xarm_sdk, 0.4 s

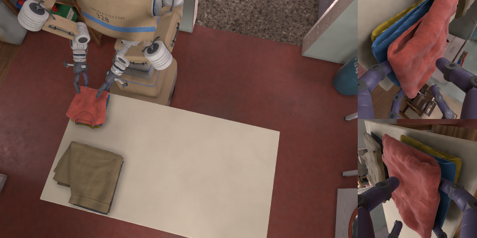R 446 -111 81, 78 12 -61, -62 -1 -79, 51, tips 0 -33 146, 0 34 147. L 445 -6 79, 71 -46 -54, 61 0 79, 54, tips 0 33 146, 0 -37 147. Base. Camera 811 497 1263, -27 -6 -96, -24 97 0
right.set_servo_cartesian([446.2, -110.7, 80.6, -127.8, 3.7, -84.4])
right.set_gripper_position(341)
right.move_thumb(0.0, -32.8, 146.1)
right.move_index(0.0, 34.3, 147.0)
left.set_servo_cartesian([445.2, -5.9, 79.4, 124.4, 16.4, 68.1])
left.set_gripper_position(364)
left.move_thumb(0.0, 33.4, 145.8)
left.move_index(0.0, -37.2, 147.3)
base.move(0.0, 0.0, 0.0)

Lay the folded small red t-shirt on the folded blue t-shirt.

right.set_servo_cartesian([449.3, -111.0, 84.9, -127.8, 3.7, -84.3])
right.set_gripper_position(331)
right.move_thumb(0.0, -33.2, 146.1)
right.move_index(0.0, 33.5, 147.0)
left.set_servo_cartesian([448.7, -5.6, 83.6, 124.3, 16.4, 68.1])
left.set_gripper_position(337)
left.move_thumb(0.0, 33.5, 145.9)
left.move_index(0.0, -32.9, 146.3)
base.move(-0.1, -0.2, 0.0)
